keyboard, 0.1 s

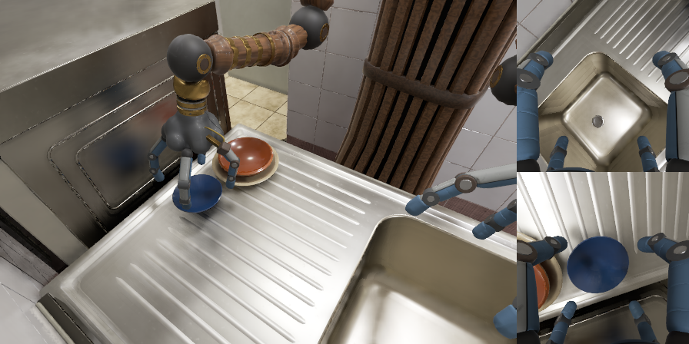R -176 508 466, -14 98 -17, -99 -14 5, 149, tips 0 -85 179, 84 0 179, 0 84 179, -84 0 179. L 282 352 163, -50 84 -20, -71 -26 66, 195, tips 0 110 179, 110 0 179, 0 -110 179, -110 0 179. Camera 593, -3 73 69, 100 4 0

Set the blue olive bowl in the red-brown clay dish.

R> f7 s1 i2 l3 x3 thumb 0 2 0
